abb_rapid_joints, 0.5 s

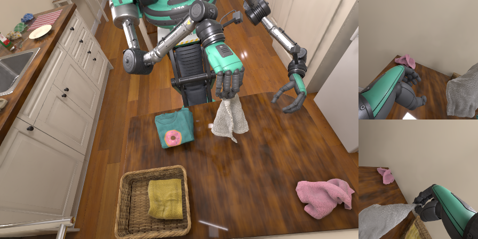R joints 57 0 -53 98 10 -93 29, 508 102 1150, 29 -12 -95, 87 44 21, 0, tips 14 47 121, 25 54 125, 4 57 125, -13 49 122, -28 51 109. L joints -20 29 18 98 100 -39 -6, 435 330 927, 38 -81 -45, -92 -39 -7, 40, tips 15 -19 125, 21 -74 125, 4 -74 125, -13 -75 122, -28 -76 109. Torso joints 371. Base. Camera 853 16 1556, -56 -13 -82, 7 98 -20
T_ROB_R: MoveAbsJ [56.7,-0.3,-52.7,97.8,10.1,-93.2,28.8], vmax, fine, tool0;
T_ROB_R: g_MoveTo 0.0;
T_ROB_R: Set_thumb [14.1,46.8,121.4];
T_ROB_R: Set_index [24.8,53.7,125.3];
T_ROB_R: Set_middle [4.4,56.7,125.4];
T_ROB_R: Set_ring [-12.6,49.4,121.9];
T_ROB_R: Set_little [-27.5,51.3,109.4];
T_ROB_L: MoveAbsJ [-20.3,28.9,18.2,97.9,100.1,-38.9,-5.5], vmax, fine, tool0;
T_ROB_L: g_MoveTo 39.7;
T_ROB_L: Set_thumb [15.1,-19.4,124.6];
T_ROB_L: Set_index [21.0,-74.4,125.1];
T_ROB_L: Set_middle [3.6,-73.8,125.3];
T_ROB_L: Set_ring [-13.0,-74.9,121.9];
T_ROB_L: Set_little [-27.9,-76.2,109.5];
Set_torso [370.7];
Set_base [0.0,0.0,0.0];

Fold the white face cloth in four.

T_ROB_R: MoveAbsJ [64.0,3.0,-56.0,99.5,17.3,-98.7,33.0], vmax, fine, tool0;
T_ROB_R: Set_thumb [19.9,73.2,105.7];
T_ROB_R: Set_index [19.5,35.5,116.4];
T_ROB_R: Set_middle [4.9,44.7,119.6];
T_ROB_R: Set_ring [-12.6,50.1,121.9];
T_ROB_R: Set_little [-27.5,51.2,109.5];
T_ROB_L: MoveAbsJ [-22.0,28.1,18.7,99.3,99.9,-36.6,-0.4], vmax, fine, tool0;
T_ROB_L: g_MoveTo 39.8;
T_ROB_L: Set_thumb [15.2,-19.2,124.6];
T_ROB_L: Set_index [21.0,-74.5,125.1];
T_ROB_L: Set_middle [3.7,-73.5,125.2];
T_ROB_L: Set_ring [-13.0,-75.0,121.9];
T_ROB_L: Set_little [-27.9,-75.7,109.5];
